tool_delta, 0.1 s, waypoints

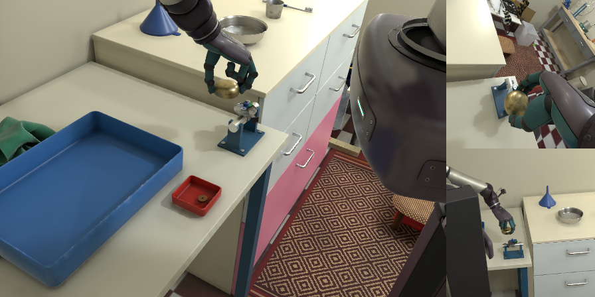R 40 450 805, -1 100 -1, 96 1 28, 49, tips 15 15 124, 24 78 125, 6 78 125, -10 43 56, -22 41 51. Camera 1373, 4 61 79, 100 -7 0

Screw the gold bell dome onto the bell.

R493537499498499402486t501520496i498489498m500490497r501500500l500500500
